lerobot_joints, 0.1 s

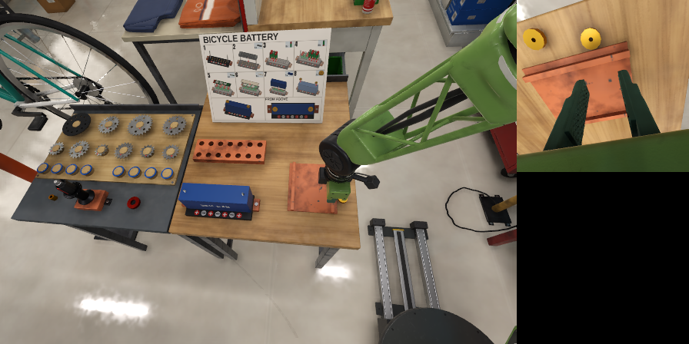R joints 5 32 123 1 24 -46, 703 -60 58, 1 0 -100, -64 77 0, 38. Torso joints 560. Camera 595 225 727, 41 -25 -88, -69 -71 -12
{"j1.pos": 5.4, "j2.pos": 32.4, "j3.pos": 122.9, "j4.pos": 0.5, "j5.pos": 24.3, "j6.pos": -45.6, "grip.pos": 36, "t1.pos": 560.0}

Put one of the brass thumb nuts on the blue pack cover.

{"j1.pos": 7.8, "j2.pos": 32.5, "j3.pos": 125.9, "j4.pos": 0.1, "j5.pos": 21.4, "j6.pos": -47.6, "grip.pos": 36, "t1.pos": 560.0}
